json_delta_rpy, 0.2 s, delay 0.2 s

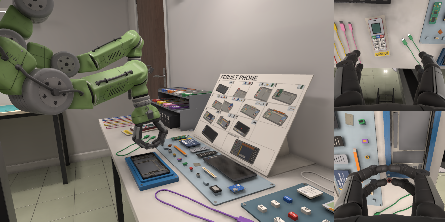R 405 -15 38, 14 -13 -98, -99 0 -14, 0, tips 18 -8 130, 18 5 130, -18 12 132, -18 -12 132. L 432 290 173, 0 0 -100, 0 -100 0, 126, tips 18 74 147, 18 -74 147, -18 -74 147, -18 74 147. Base. Camera 207 -693 303, 34 92 -19, 93 -36 -5

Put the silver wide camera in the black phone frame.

{"right": {"position": {"x": -4.9, "y": -8.2, "z": -4.0}, "rotation": {"roll": 0.5, "pitch": -0.9, "yaw": 0.0}}}
